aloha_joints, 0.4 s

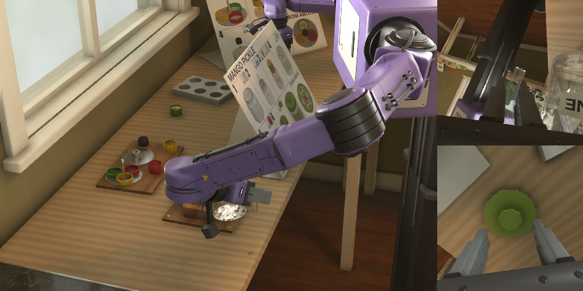R joints 120 139 57 123 28 113 -86, 229 -538 91, 0 0 -100, 64 -77 0, 64. L joints 98 62 54 92 2 -117 -76, 351 281 143, -71 -48 -52, 65 -73 -21, 17. Torso joints 817. Base. Camera 466 1516 944, -2 -88 -48, -100 4 -3
[1.705, 1.085, 0.934, 1.608, 0.030, -2.043, -1.331, 0.19, 2.095, 2.425, 0.994, 2.149, 0.490, 1.967, -1.506, 0.68, 0.817, 0.000, 0.000, 0.000]

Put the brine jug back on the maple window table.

[1.599, 0.978, 1.047, 1.358, 0.105, -1.669, -1.376, 0.00, 2.092, 2.424, 1.002, 2.152, 0.492, 1.975, -1.510, 0.68, 0.814, 0.000, 0.000, 0.000]
